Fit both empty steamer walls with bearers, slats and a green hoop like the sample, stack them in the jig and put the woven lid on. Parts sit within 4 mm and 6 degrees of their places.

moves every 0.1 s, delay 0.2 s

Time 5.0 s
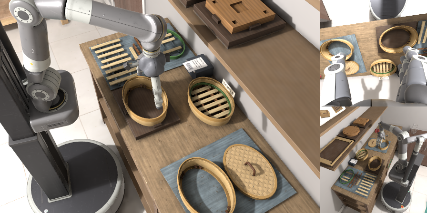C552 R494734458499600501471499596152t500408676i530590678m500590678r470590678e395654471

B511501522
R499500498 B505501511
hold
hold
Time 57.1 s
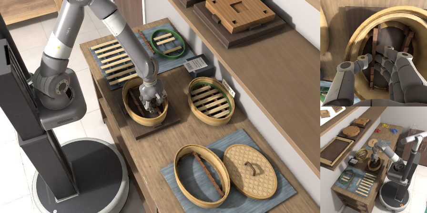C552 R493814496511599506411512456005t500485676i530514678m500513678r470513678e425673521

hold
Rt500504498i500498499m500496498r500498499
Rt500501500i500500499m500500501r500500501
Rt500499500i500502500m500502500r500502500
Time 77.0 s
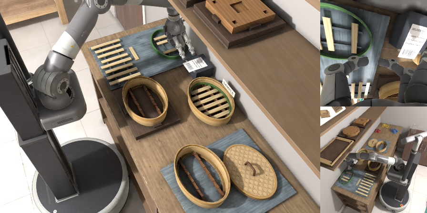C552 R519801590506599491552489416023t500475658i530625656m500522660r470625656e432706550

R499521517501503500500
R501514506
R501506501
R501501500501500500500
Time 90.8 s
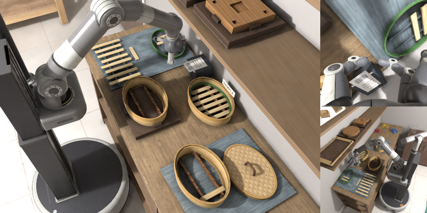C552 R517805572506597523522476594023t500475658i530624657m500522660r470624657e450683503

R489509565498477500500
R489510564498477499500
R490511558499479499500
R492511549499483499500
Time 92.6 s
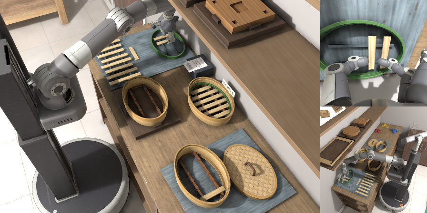C552 R507817625493598516458483589024t500475658i530624657m500522660r470624657e455722538

R500507500
R500505500
R500503500
hold
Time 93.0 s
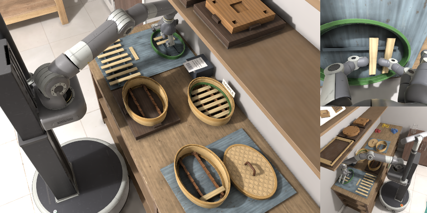C552 R507823625493598516458483589024t500475658i530624657m500522660r470624657e456724539

hold
Rt500504500m500496500
Rt500505500m500495500
Rt500505500m500495500
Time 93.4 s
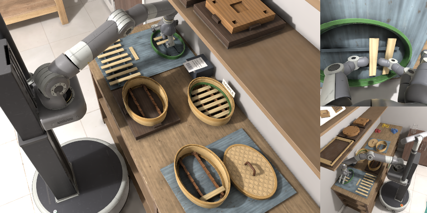C552 R507824625493598516458483589023t500475658i530624657m500522660r470624657e456725539

Rt500504500m500495500
Rt500499500m500499500
Rt500500499i500497503m500497498r500497503
Ri500495505r500493506
Rt500502499i500493506m500496498r500493506
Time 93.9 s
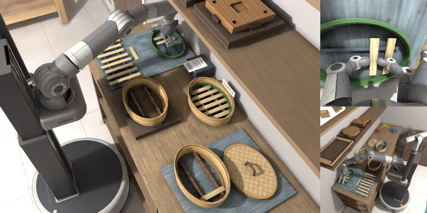C552 R507824625493598516458483589015t500480658i530624657m500518661r470624657e456724539

Ri500492506r500494505
Ri500495504r500494504
Ri500494504
Ri500494504r500496503
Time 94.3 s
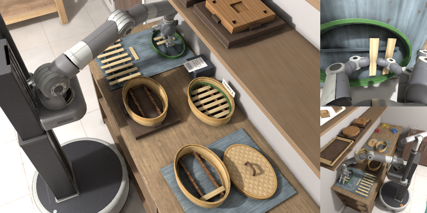C552 R507824625493598516458483589015t500479658i530617664m500517660r470618663e456725539

Ri500496503r500495503
Ri500496502
hold
R500499500
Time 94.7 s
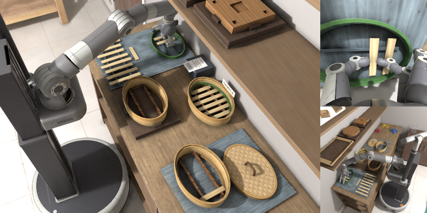C552 R507824625493598516458483589015t500479658i530611668m500517660r470613667e456725539

R500497500
R500494499
R498485495
R497475490501499500500
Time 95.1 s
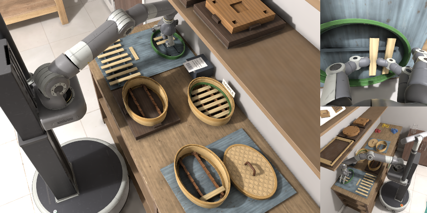C552 R507824625493598516458483589015t500479658i530608669m500517660r470608669e456724539

R493472478502499501500
R488475467503500502500
R486476458503501502500
R483478452504500503500
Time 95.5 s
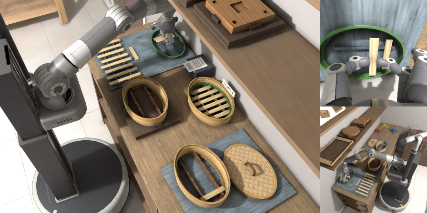C552 R506815620492598517457481588015t500479658i530608669m500517660r470608669e456713533

R481481447504500503500
R480483443504500503500
R479484441504500503500
R479487440505500504500
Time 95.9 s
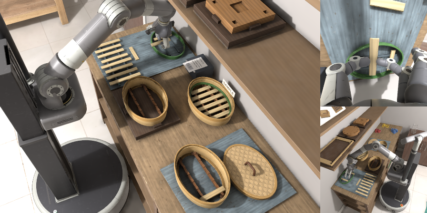C552 R500806602490597523458475587015t500479658i530608669m500517660r470608669e454691513

R479489439505500504500
R479491438504500504500
R478493439504500504500
R479495440505500504500
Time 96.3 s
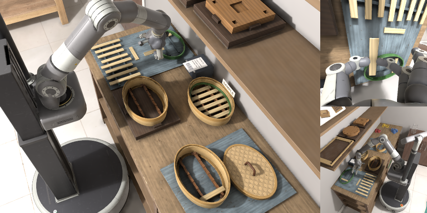C552 R490799573487594531460466585015t500479658i530608669m500517660r470608669e447676490

R480497441505499504500e476485465
R480500440505499503500
R480504442504500503500
R482509449504500504500
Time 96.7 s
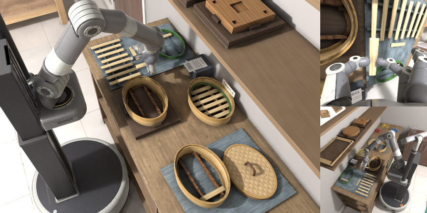C552 R480797546483591538462458582015t500479658i530608669m500517660r470608669e437668471

R486513460503500503500
R492515474502500502500
R496514487
R499509495
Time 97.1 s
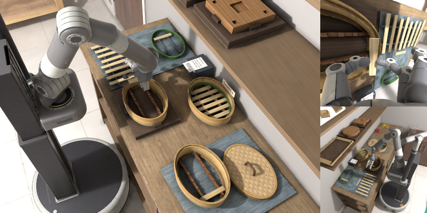C552 R473800524481588544463452580015t500479658i530608669m500517660r470608669e430666459

hold
hold
hold
hold
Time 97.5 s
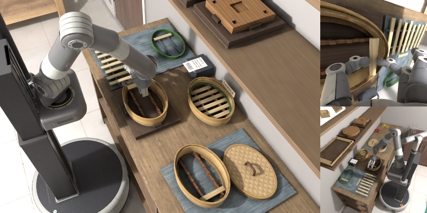C552 R472804521480587545464451579015t500479658i530608669m500517660r470608669e432668456

hold
hold
R499511501
R497521502
R497523503500501501500
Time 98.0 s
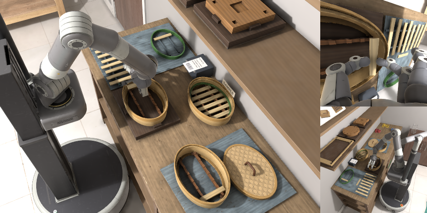C552 R471804521480587545464451579015t500479658i530608669m500517660r470608669e432667456

R497519502
R498512501
R500506500
R501502499
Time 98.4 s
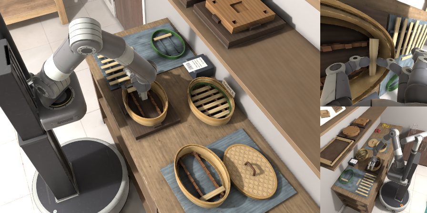C552 R470813522479587545465451579015t500479658i530608669m500517660r470608669e440673454

R501501498m500497499
Rt500501500m500499500
Rt500499500m500501500
Rt500497500m500502500
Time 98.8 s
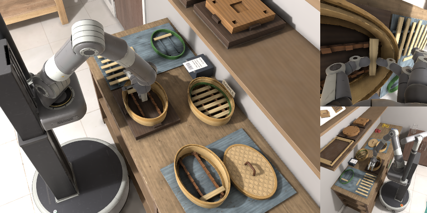C552 R470815522479587545465451580015t500479658i530608669m500517660r470608669e441674454

Rt500496500m500504500
Rt500497500i500507496m500504500r500507496
Ri500511493m500503500r500511492
Ri500512491r500512491
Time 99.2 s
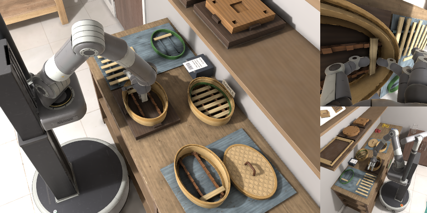C552 R471815522479587545465451580019t500477658i530608669m500519660r470608669e441674454

Ri500509493
Rr500505496
hold
hold
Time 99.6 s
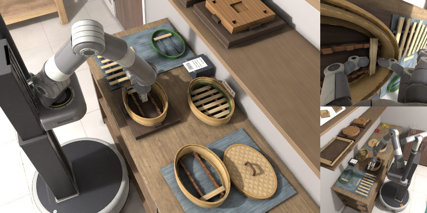C552 R470815522479587545465451580023t500475658i530620660m500521660r470621660e441674454

R500487500
R500472502
R503461513499500499500i500501499r500501499
R508458528498500499500
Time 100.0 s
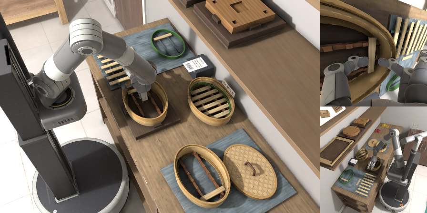C552 R471811522479587545465451580023t500475658i530623658m500522660r470623659e439672454

R513468545497500499500r500501499
R517481557496500498500i500501499r500501499
R518491561496500498500
R518496561496500498500
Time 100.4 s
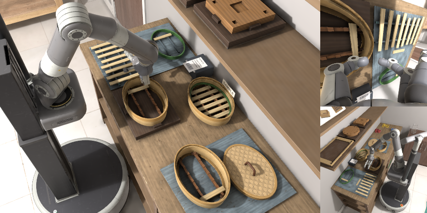C552 R475796536481589541464455582023t500475658i530624658m500522660r470624658e430665464

R518500561496500497500
R519504563496500497500
R519507563496500497500
R519508562496500497500
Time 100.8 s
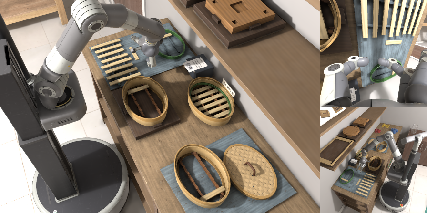C552 R481795559483592535463461584023t500475658i530624657m500522660r470624657e439669479

R518510562496500497500
R518512562496500496500
R519514561496500496500
R518515560496500497500
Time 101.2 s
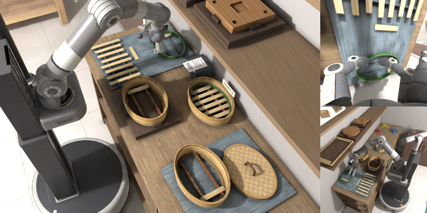C552 R489798587485595528461468587023t500475658i530625657m500522660r470624657e449680500

R517516555496500497500
R516516550497500496500
R514516545497500497500
R512516538498501498500
